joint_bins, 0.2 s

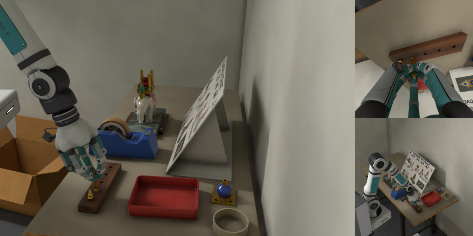R joints 15 8 142 -2 10 -21, 457 -109 75, 33 -10 -94, 94 16 32, 8, tips 0 -11 147, 11 -4 147, 7 10 147, -8 11 147, -11 -3 147. Torso joints 610. Camera 623 -812 547, 6 91 -41, 100 -6 1

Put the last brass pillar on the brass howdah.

128 122 128 129 134 126 0 128 128 128 128 128 128 128 128 128 128 128 128 128 128 128 128
